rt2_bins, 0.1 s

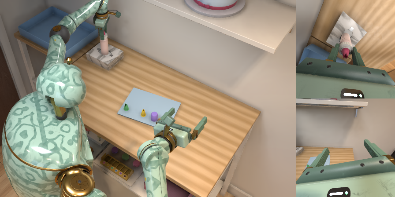R 476 -178 463, 80 59 -11, 59 -76 26, 110. L 401 700 171, 0 0 -100, -51 -86 0, 39. Base. Camera 87 -813 1345, 24 63 -74, 94 -33 3

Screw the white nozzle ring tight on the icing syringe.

0 128 128 128 128 128 128 0 128 128 128 128 128 87 173 128 128 128
